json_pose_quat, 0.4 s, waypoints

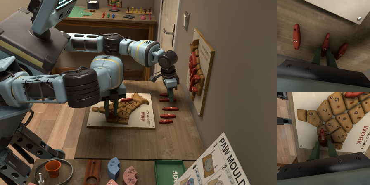R 421 -116 52, 0 1 -100, 94 33 0, 25. L 704 85 16, 17 2 -98, -11 99 0, 18. Camera 465 -1131 695, 6 88 -47, 100 -4 6
{"right": {"position": [0.421, -0.116, 0.052], "rotation": [0.003, -0.578, -0.816, -0.002], "gripper": 0.025}, "left": {"position": [0.704, 0.085, 0.016], "rotation": [0.088, -0.055, 0.995, 0.003], "gripper": 0.018}}

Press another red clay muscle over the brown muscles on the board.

{"right": {"position": [0.417, -0.100, 0.060], "rotation": [0.003, -0.575, -0.818, -0.003]}, "left": {"rotation": [0.087, -0.055, 0.995, 0.003], "gripper": 0.000}}
